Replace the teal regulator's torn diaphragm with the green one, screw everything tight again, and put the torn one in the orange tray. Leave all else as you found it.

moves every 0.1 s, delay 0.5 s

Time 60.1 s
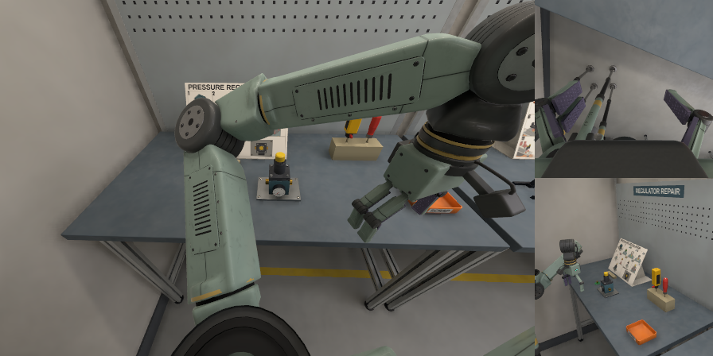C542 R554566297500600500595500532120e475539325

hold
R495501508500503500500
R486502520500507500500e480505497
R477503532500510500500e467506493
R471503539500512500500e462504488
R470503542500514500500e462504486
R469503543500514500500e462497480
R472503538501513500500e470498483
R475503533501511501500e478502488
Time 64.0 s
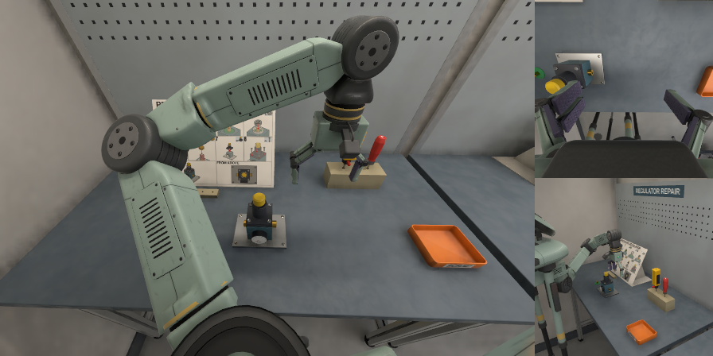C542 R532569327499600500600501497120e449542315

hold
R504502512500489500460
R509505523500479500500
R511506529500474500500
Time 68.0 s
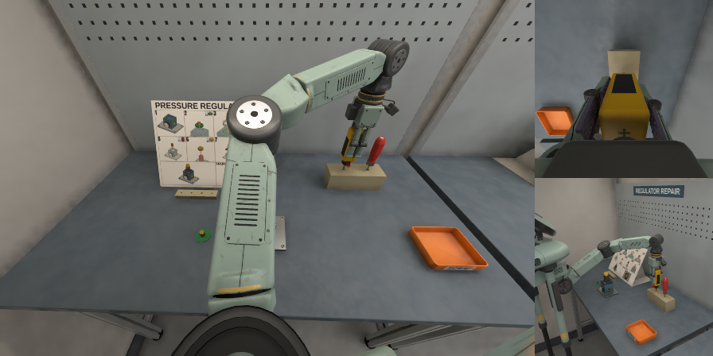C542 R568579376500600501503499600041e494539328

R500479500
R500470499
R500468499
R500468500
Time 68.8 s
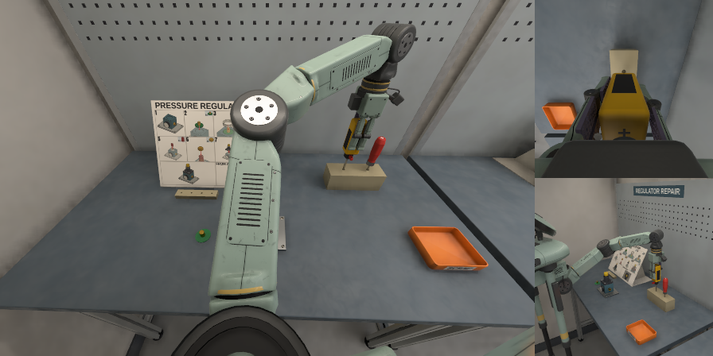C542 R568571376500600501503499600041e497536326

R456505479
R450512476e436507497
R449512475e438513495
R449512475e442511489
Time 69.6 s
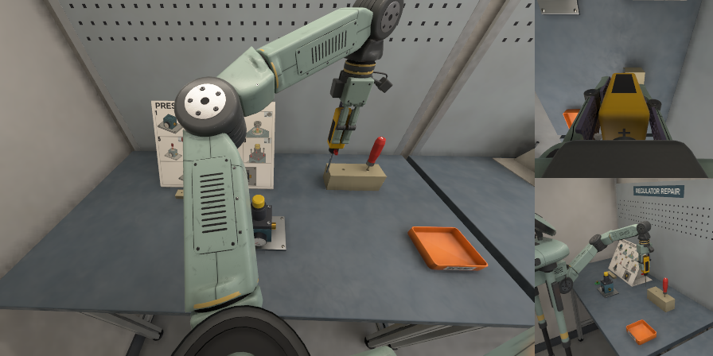C542 R548562366500600502503498600041e479531321

R448512475
R449512475e456508464
R450511475e459508461
R459508475
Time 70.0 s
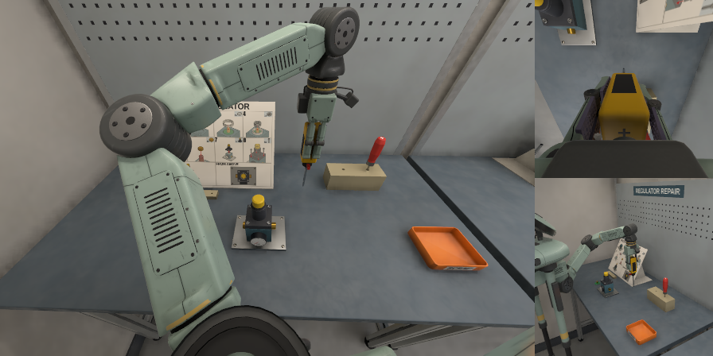C542 R527567356500600502503498600041e455535314

R469505477
R484502486
hold
hold
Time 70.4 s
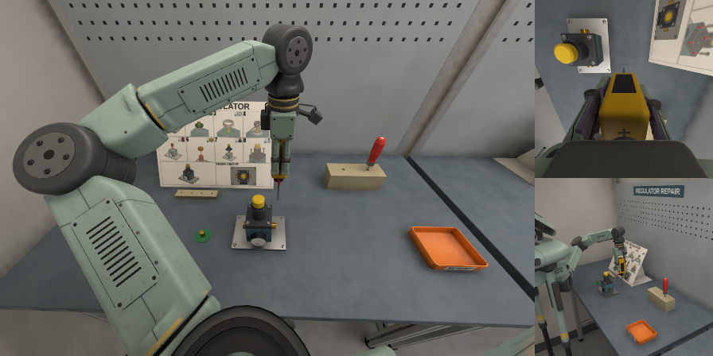C542 R506572346500600501503499600041e435539301

hold
R500499496
R500499491
R500499489
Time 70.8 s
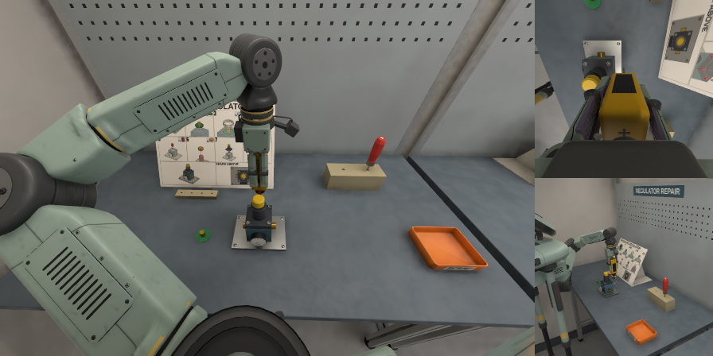C542 R495574338500600501503499600041e424543290

R500499491
R500499495499500500500
hold
hold
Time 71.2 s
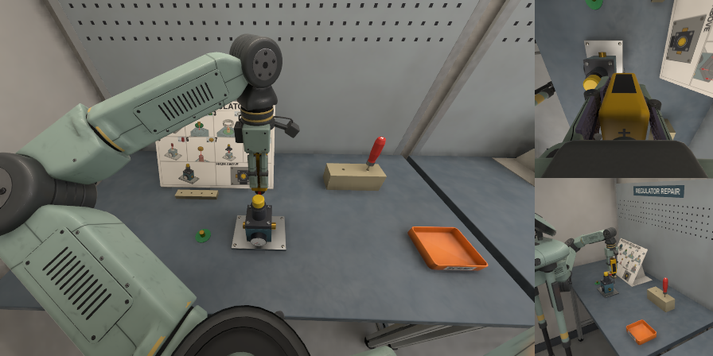C542 R495574337500600500503500600041e424543290

R496488503
R493475505
R490461504
R488454501
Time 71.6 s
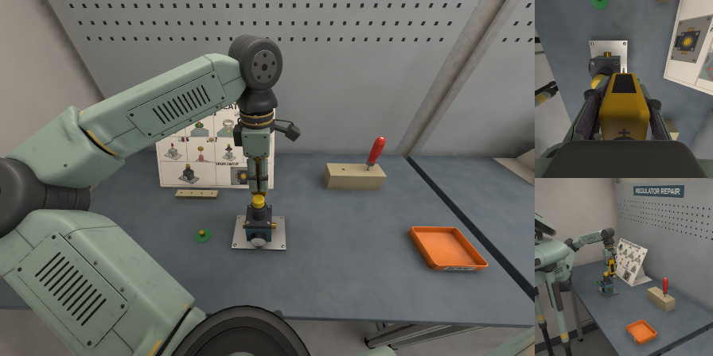C542 R495574334500600500503500600041e423543288

R489460494
R491473489
R494491486
R497505488
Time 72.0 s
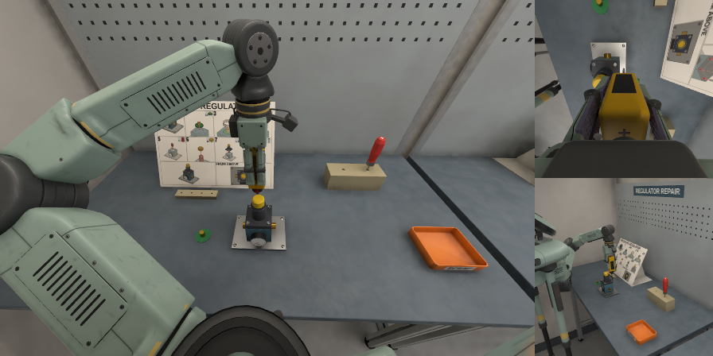C542 R493568335500600500503500600041e423541288

R499508492
hold
hold
hold
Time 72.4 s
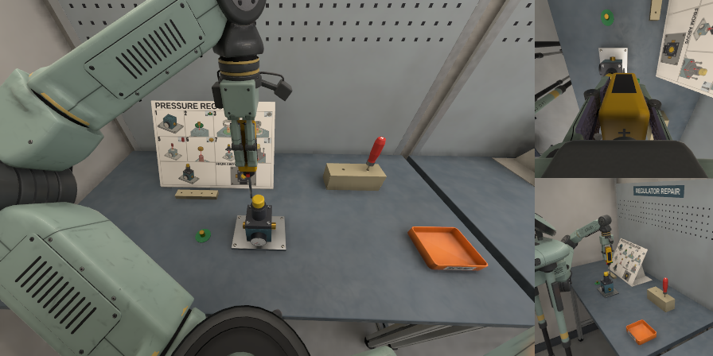C542 R489554333500600500503500600041e425535285

R500501500
R500503500
R500504500
R500505500
R500506500
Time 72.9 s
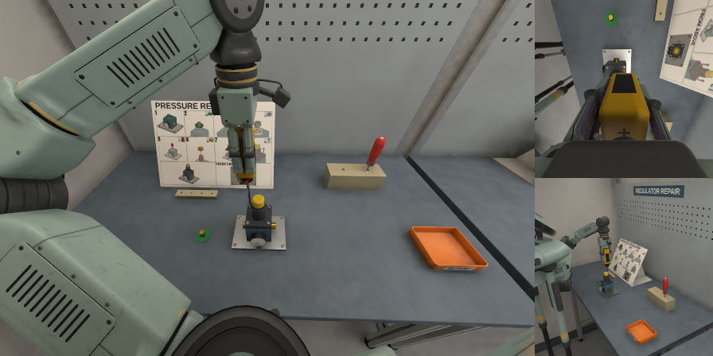C542 R488556330500600500503500600041e423537283

R500506500
hold
hold
R500505501
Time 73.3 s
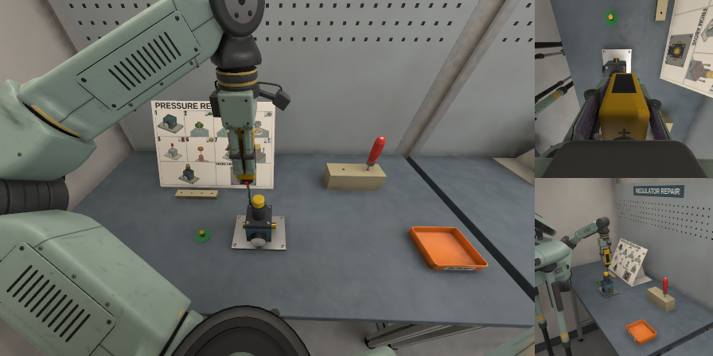C542 R488557330500600500503500600041e423537283

R500506501
hold
hold
hold
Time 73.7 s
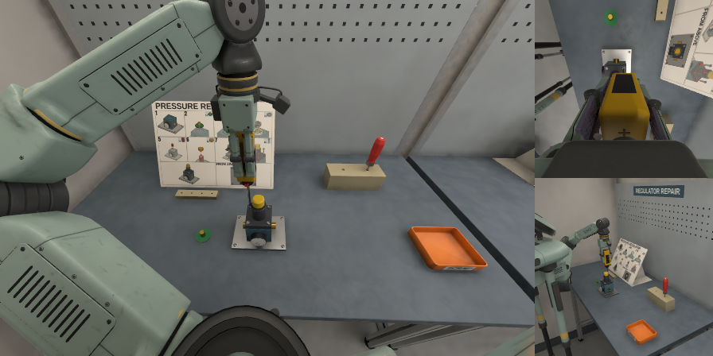C542 R488559330500600501503499600041e422538283

hold
hold
hold
hold
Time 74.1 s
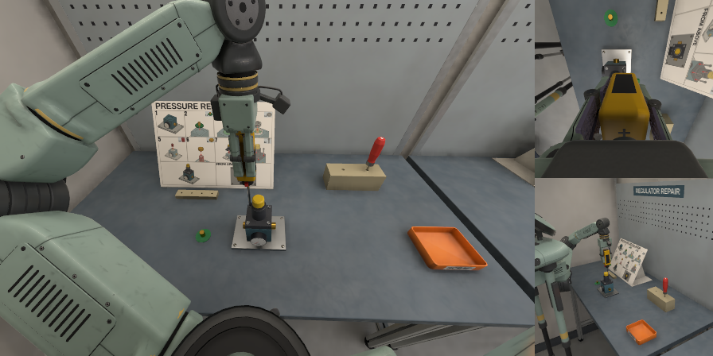C542 R488558330500600500503500600041e423538283

hold
R500507501
hold
R500507501
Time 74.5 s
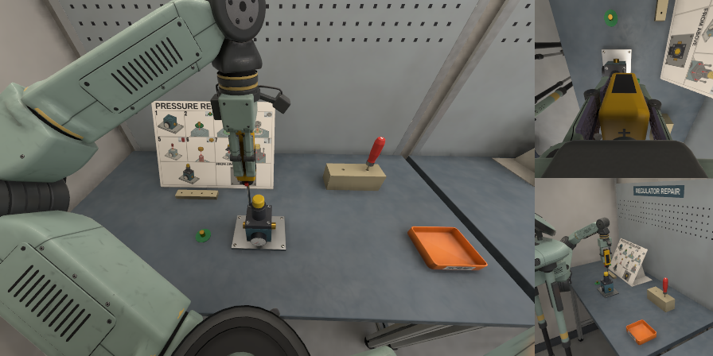C542 R488558330500600500503500600041e423538283

hold
R500507501
hold
R500507501
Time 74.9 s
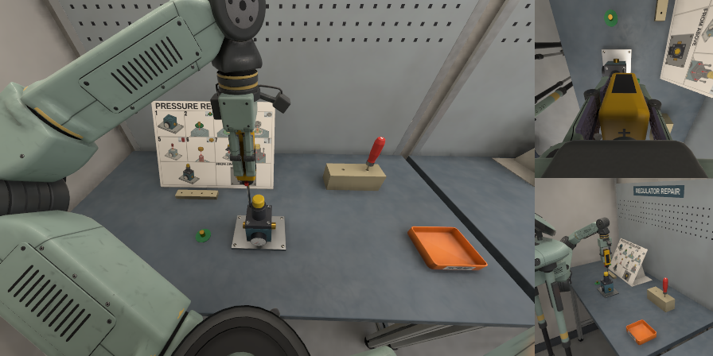C542 R488558330500600500503500600041e423538283

hold
R500507501
hold
hold
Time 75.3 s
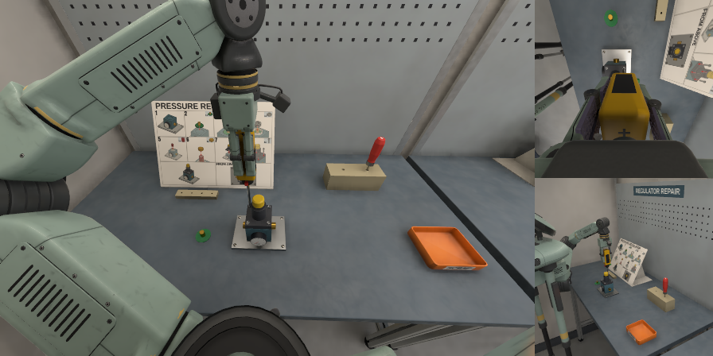C542 R488558330500600500503500600041e423538283

hold
hold
hold
hold
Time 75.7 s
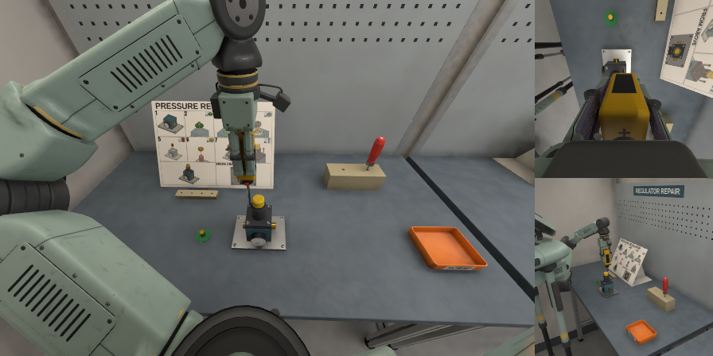C542 R488558330500600500503500600041e423537283

R500499500
R499491499
R496487492
R494489482
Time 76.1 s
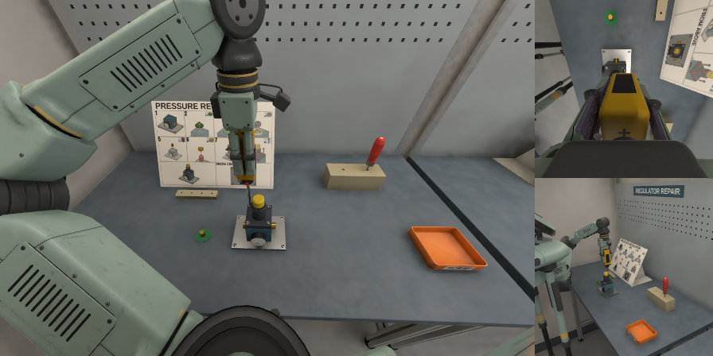C542 R488558330500600501503499600041e423537283

R496495475
R500499472
R503502478
R504505486
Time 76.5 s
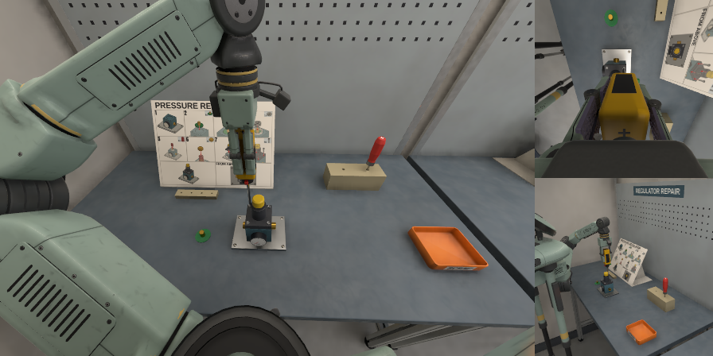C542 R488556330500600500503500600041e423537283

R502506494
R501506498
R500506500
R500506500
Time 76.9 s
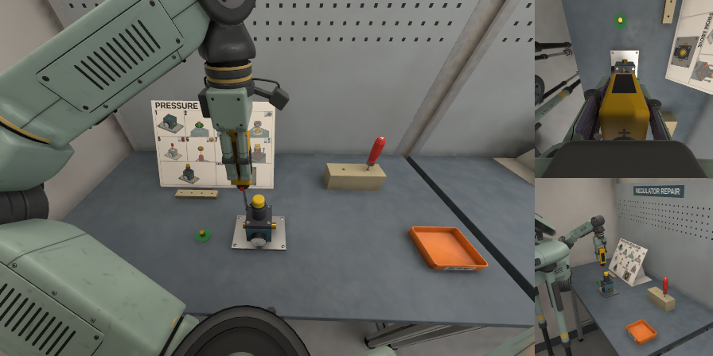C542 R487554321500600501503499600041e421537277

R500506500
R500506500
hold
hold
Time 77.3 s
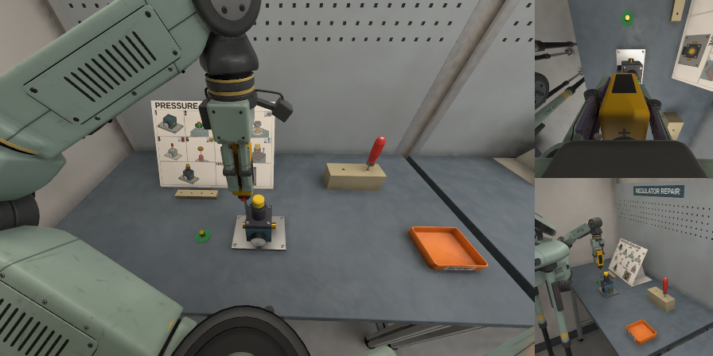C542 R488556317500600500503500600041e419538276

R500505501
hold
hold
R500506501
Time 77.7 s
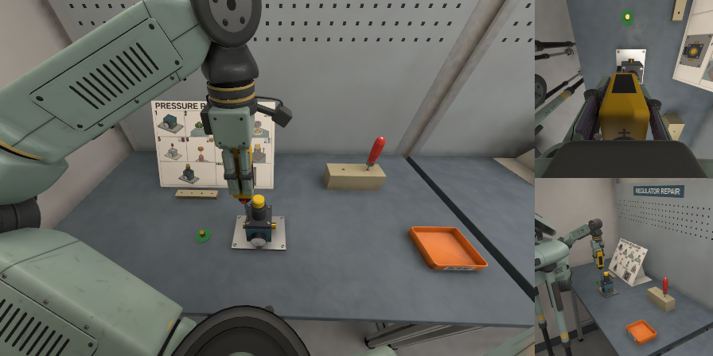C542 R488558317500600500503500600041e419539276

R500507501e498501497
hold
hold
hold
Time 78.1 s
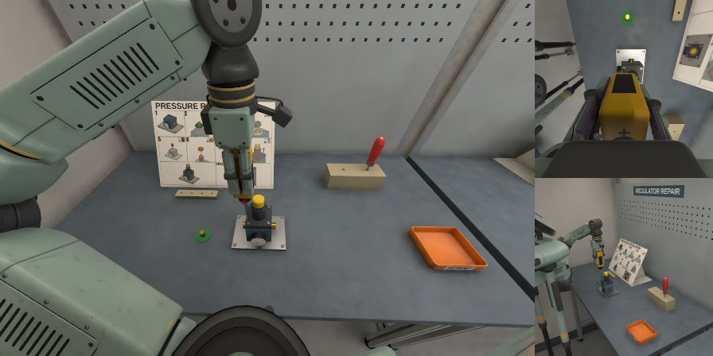C542 R488558317500600500503500600041e419539276

hold
hold
hold
R500507501
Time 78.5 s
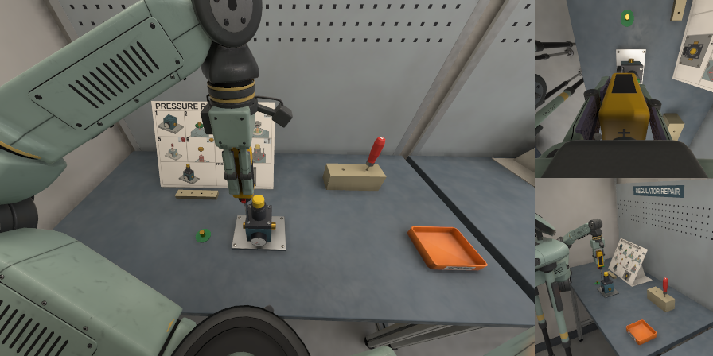C542 R488558317500600500503500600041e419538275

hold
hold
hold
hold
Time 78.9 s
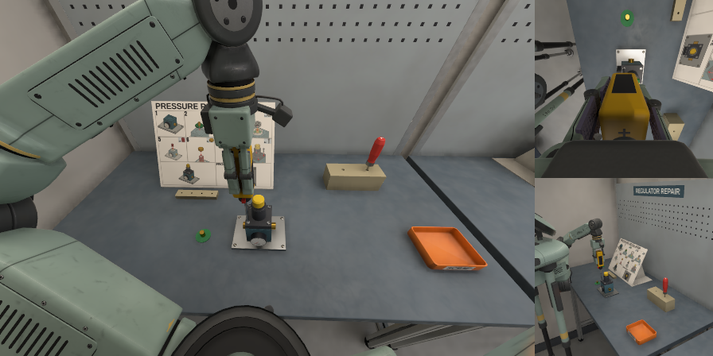C542 R488558317500600500503500600041e419538275

hold
hold
hold
R500508501
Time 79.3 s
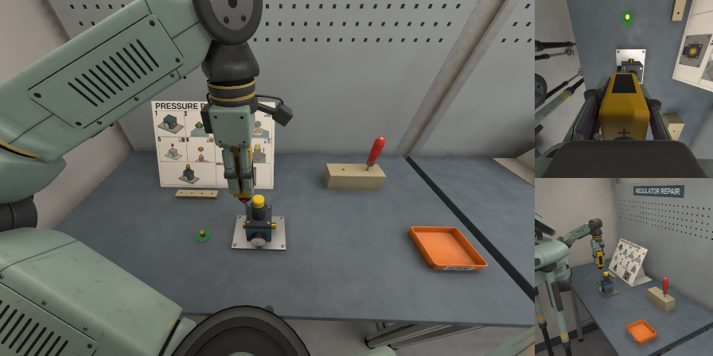C542 R488558317500600500503500600041e419538275

hold
R500508501
hold
hold
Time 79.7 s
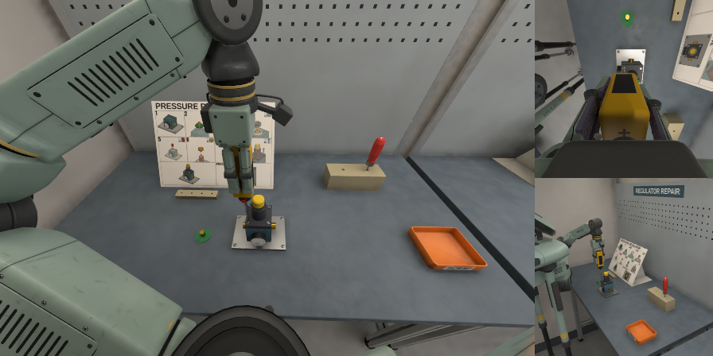C542 R488558317500600500503500600041e419538276

hold
hold
hold
hold
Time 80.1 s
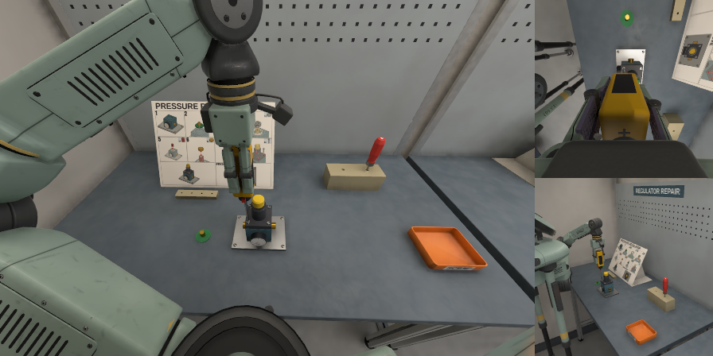C542 R488557317500600501503499600041e419538275

R500499500
R501492500
R508488497
R518489493
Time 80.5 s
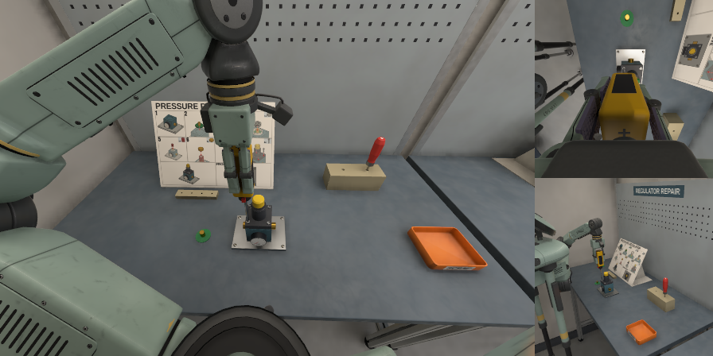C542 R488557317500600501503499600041e419538275

R526494495
R528499500
R522503504
R514505504
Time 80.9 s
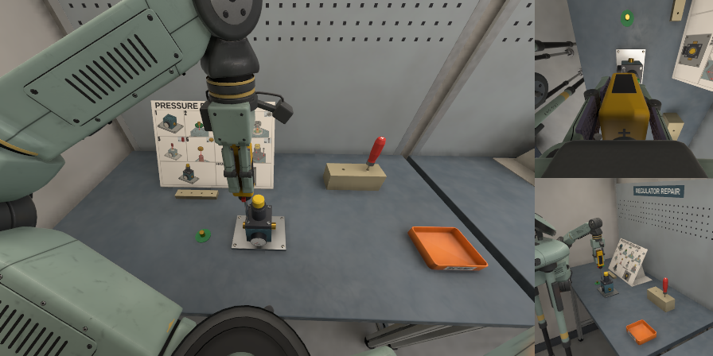C542 R488556317500600500503500600041e420537275

R506506502
R502506501
R500506500
R499506500
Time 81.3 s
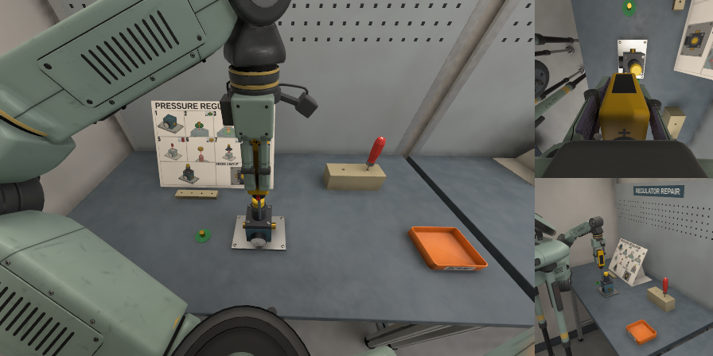C542 R497554316500600500503500600041e424531278

R499506500
R500506500
R500505500
hold
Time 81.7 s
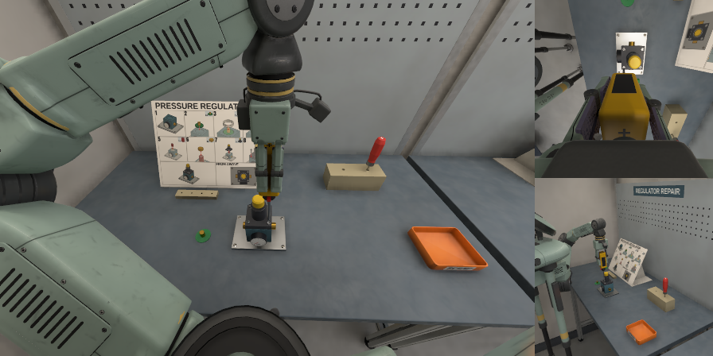C542 R501556317500600500503500600041e426530281

hold
R500506501
hold
hold
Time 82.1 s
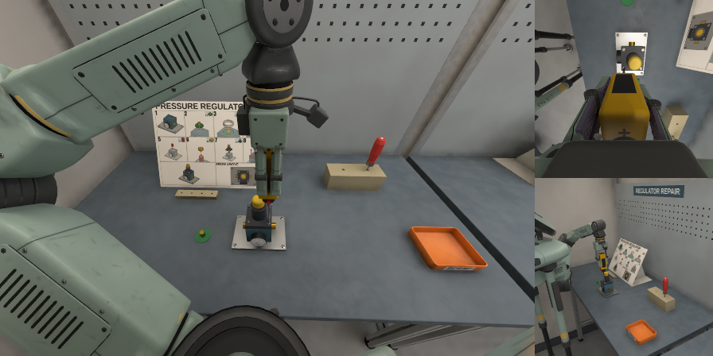C542 R501558317500600500503500600041e425532281

hold
hold
hold
hold
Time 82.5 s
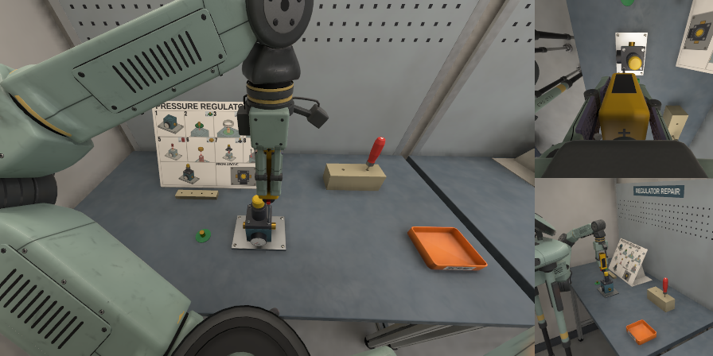C542 R501558317500600500503500600041e425532281

hold
hold
R500507501
hold
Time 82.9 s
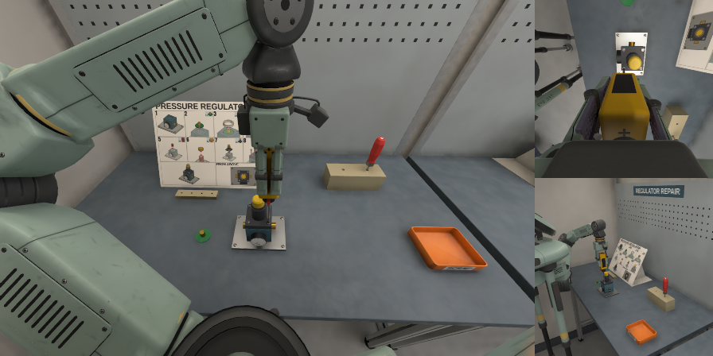C542 R501558317500600500503500600041e425531281

R500507501
hold
R500507500
hold
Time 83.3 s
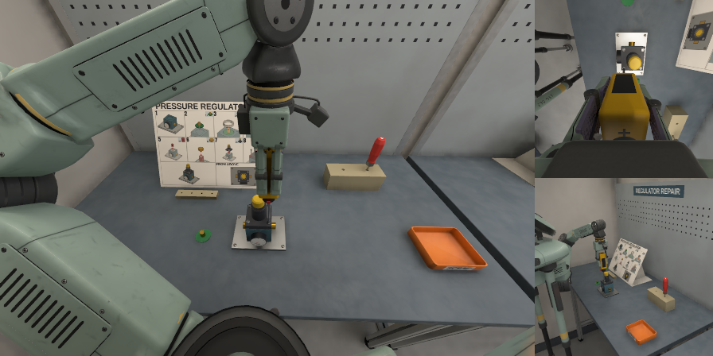C542 R501558317500600500503500600041e425531281

hold
R500507501
hold
R500507501
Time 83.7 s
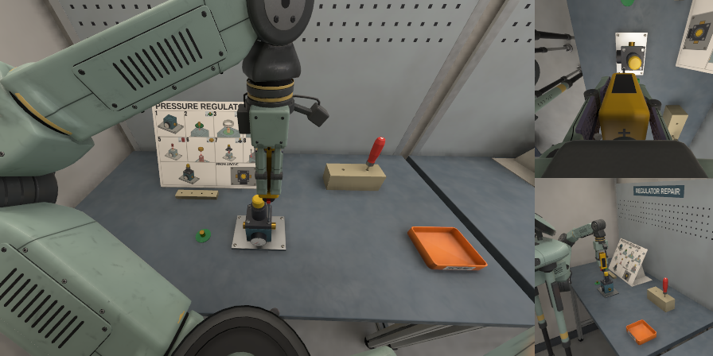C542 R501558317500600500503500600041e426531281

hold
hold
hold
hold
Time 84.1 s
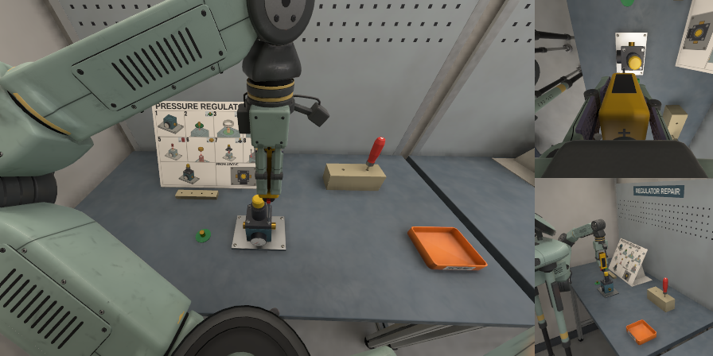C542 R501558317500600501503499600041e426531281

hold
hold
hold
hold
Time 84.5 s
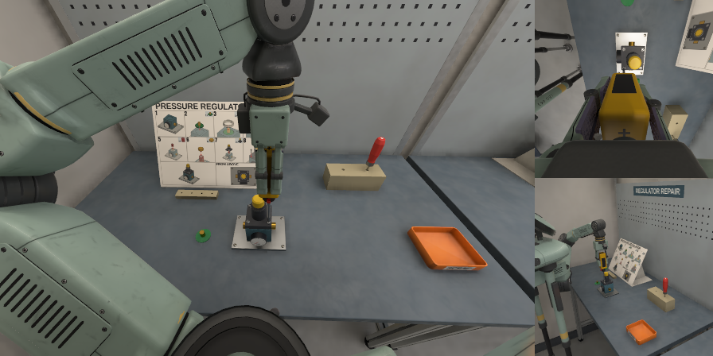C542 R501558317500600500503500600041e426531281

hold
hold
hold
hold
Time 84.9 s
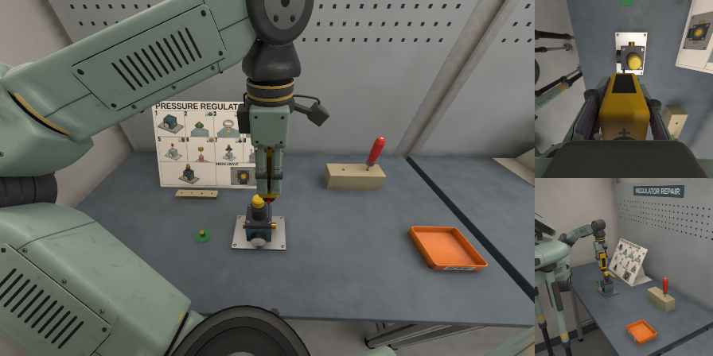C542 R501558317500600501503499600041e426531281

hold
hold
hold
hold
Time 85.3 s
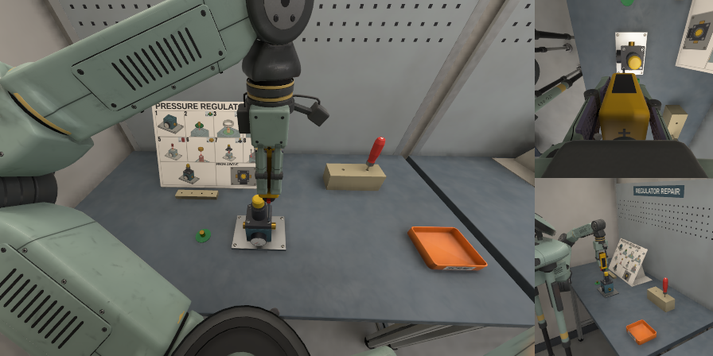C542 R501558317500600501503499600041e426531281

hold
hold
hold
hold
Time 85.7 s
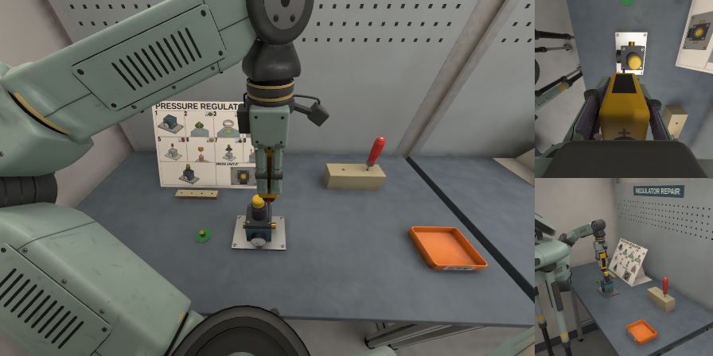C542 R501558317500600501503499600041e426531281

hold
hold
hold
hold
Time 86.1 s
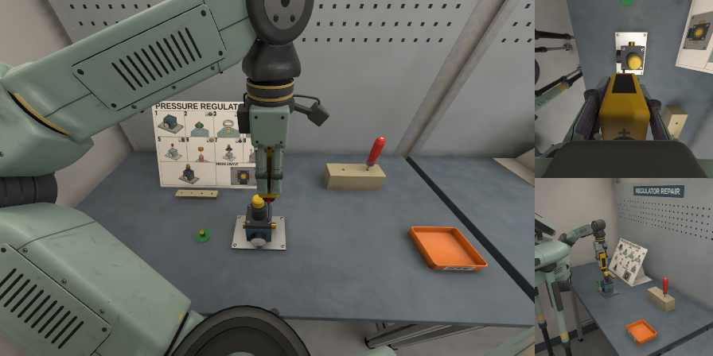C542 R501558317500600501503499600041e426531281

R500498500
R500491502
R504487509
R507489517
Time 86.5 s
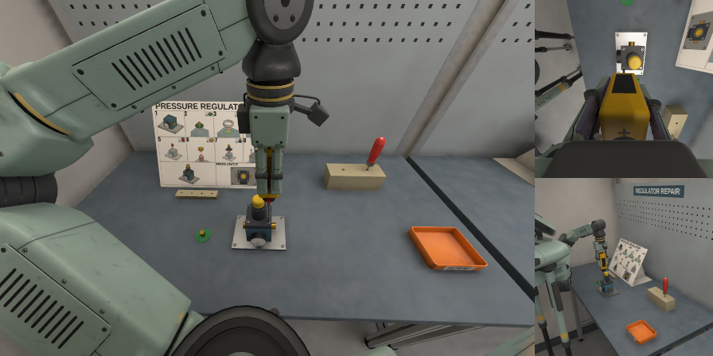C542 R501558317500600501503499600041e426531281

R504495525
R500500528
R496503522
R496505514
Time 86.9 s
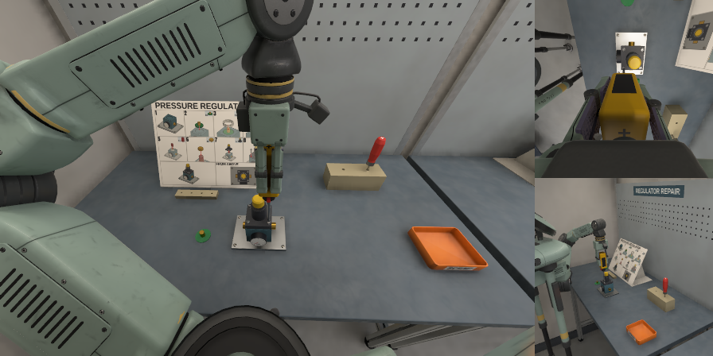C542 R501556317500600500503500600041e426531281

R497506506
R499507501
R500506500
R500505500
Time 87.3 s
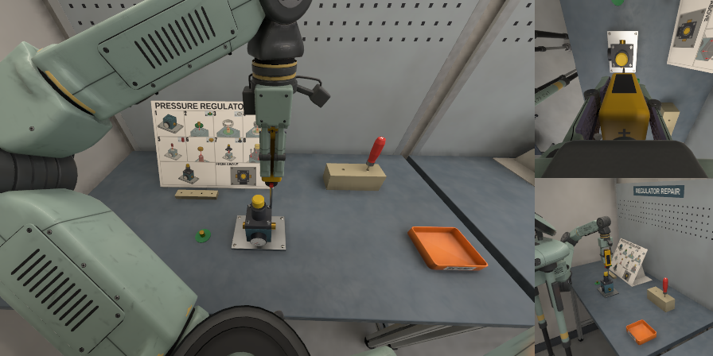C542 R502554326500600500503500600041e430529286

R500506500e498500497
R500506499
R500504500
hold
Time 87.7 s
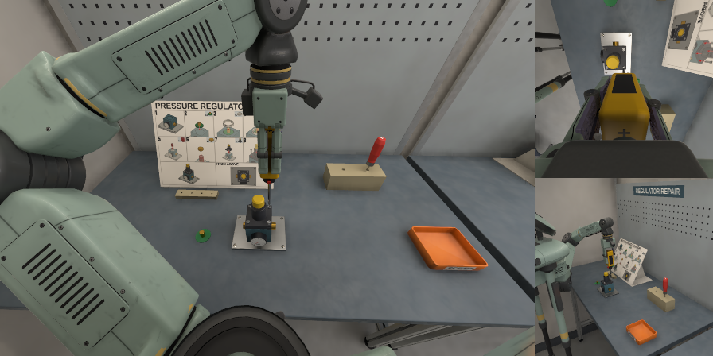C542 R501557330500600500503500600041e430531287

hold
R500506500
R500507500
hold
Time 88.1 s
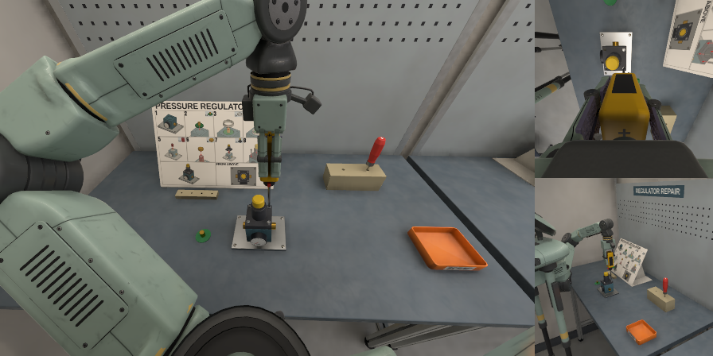C542 R501559330500600500503500600041e429531287

hold
hold
R500507501
hold
